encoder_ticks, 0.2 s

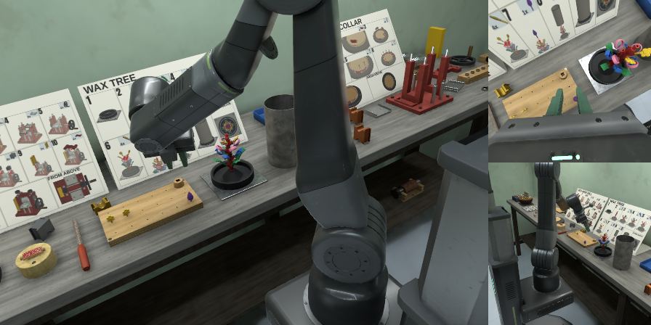R joints -43 18 107 -33 49 86, 461 174 127, 41 -18 -89, -38 -93 1, 25. Torso joints 336. Base. Camera -280 338 584, 76 -35 -54, -47 -88 -10
1558,2248,3263,1671,2610,3023,25,336,0,0,2048

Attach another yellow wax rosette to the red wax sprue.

1524,2294,3227,1713,2543,2881,25,336,0,0,2048
